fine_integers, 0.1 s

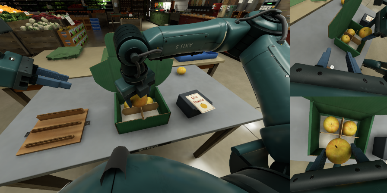R 374 -52 153, 24 -8 -97, 37 -92 17, 69. L 426 179 234, 32 -67 -67, -90 -43 0, 44. Base. Head -13 43. Camera 110 -18 415, 71 -16 -69, -22 -98 0
37441,-5241,15337,29382,5910,3427,6912,42560,17920,23432,21379,-13505,9515,4405,0,0,0,-2231,7548

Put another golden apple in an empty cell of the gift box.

37772,-2191,14475,29767,6894,3894,6478,42541,17916,23464,21371,-13503,9521,4405,-20,-7,0,-2232,7543
